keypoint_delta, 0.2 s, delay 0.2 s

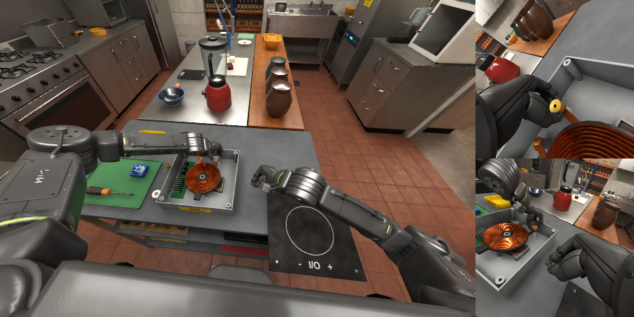R 58 472 265, -44 90 -2, -6 -1 100, 0, tips 13 36 102, 20 42 105, 4 41 105, -8 35 51, -18 34 46. L -95 564 447, -1 100 -1, -44 -1 -90, 17, tips 9 -26 103, 21 -55 105, 7 -56 105, -8 -34 48, -18 -35 43. Base. Head 6 51. Camera 624, 0 78 62, 100 0 0

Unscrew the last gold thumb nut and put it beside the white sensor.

R501500501t501501499i500498499m500500499r500500500l500500500 L499501502525500514478499489t510482493i497511496m499510496r500499499l500501500 B500500500
